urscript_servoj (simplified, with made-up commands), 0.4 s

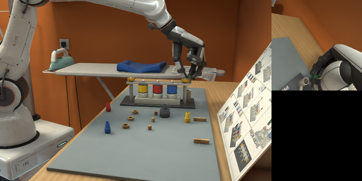R joints -42 13 90 -20 44 -8, 564 444 122, 10 -6 -99, 75 66 4, 9, tips 22 50 176, 34 77 178, 9 82 178, -14 61 79, -31 60 72. Torso joints 368. Base. Camera 872 -500 320, -49 83 -26, 86 50 -1
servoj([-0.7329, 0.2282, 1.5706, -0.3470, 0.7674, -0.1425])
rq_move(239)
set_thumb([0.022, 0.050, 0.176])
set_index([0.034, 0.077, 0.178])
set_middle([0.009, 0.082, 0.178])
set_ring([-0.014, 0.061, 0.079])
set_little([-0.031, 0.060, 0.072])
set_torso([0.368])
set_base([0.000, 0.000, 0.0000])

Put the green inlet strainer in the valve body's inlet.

servoj([-0.7297, 0.2275, 1.6177, -0.3349, 0.6959, -0.1091])
rq_move(255)
set_thumb([0.021, 0.059, 0.174])
set_index([0.033, 0.073, 0.176])
set_middle([0.009, 0.076, 0.176])
set_ring([-0.015, 0.061, 0.080])
set_little([-0.031, 0.059, 0.073])
set_base([0.000, 0.000, 0.0004])
